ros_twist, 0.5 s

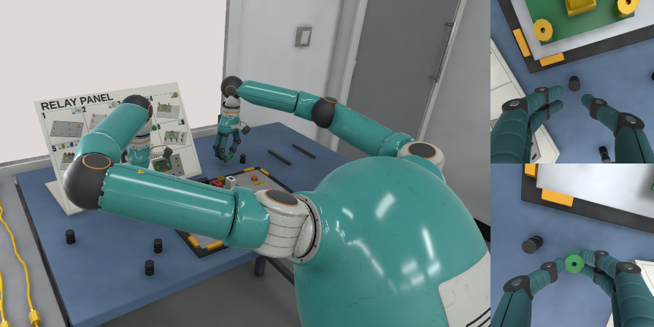R 635 -30 38, 0 1 -100, -27 96 1, 18, tips 0 -17 145, 12 19 146, -12 17 146. L 505 328 61, 1 -1 -100, -94 33 -1, 24, tips 0 22 146, 12 -20 146, -12 -20 147. Base. Camera -335 650 623, 70 -55 -46, -58 -81 8

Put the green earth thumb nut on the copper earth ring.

right_twist: {linear: {x: -0.127, y: -0.010, z: 0.058}, angular: {x: 0.00, y: -0.01, z: 1.79}}
right_gripper: {position: 0.003}
right_thumb: {thumb_x: 0.000, thumb_y: 0.010, thumb_z: -0.006}
right_index: {index_x: 0.000, index_y: -0.008, index_z: -0.003}
right_middle: {middle_x: 0.000, middle_y: -0.008, middle_z: -0.003}
left_twist: {linear: {x: 0.000, y: 0.000, z: 0.000}, angular: {x: 0.00, y: 0.00, z: 0.00}}
left_gripper: {position: 0.024}
left_thumb: {thumb_x: 0.000, thumb_y: 0.000, thumb_z: 0.000}
left_index: {index_x: 0.000, index_y: 0.000, index_z: 0.000}
left_middle: {middle_x: 0.000, middle_y: 0.000, middle_z: 0.000}
cmd_vel: {linear: {x: 0.000, y: 0.000}, angular: {z: 0.000}}
